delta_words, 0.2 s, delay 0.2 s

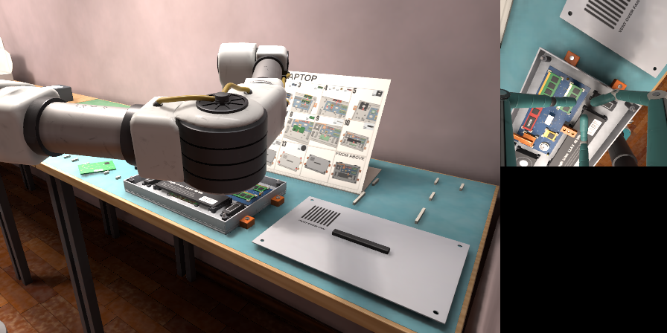R -23 380 750, 1 100 0, -60 0 -80, 28, tips 0 -21 168, 17 10 167, -17 11 167. Base. Camera 418, 0 39 92, 100 1 0

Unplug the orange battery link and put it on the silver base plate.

R left 65 down 20 away 49 tipaway 0 open 1t500500500i500500500m500500500 B500500500
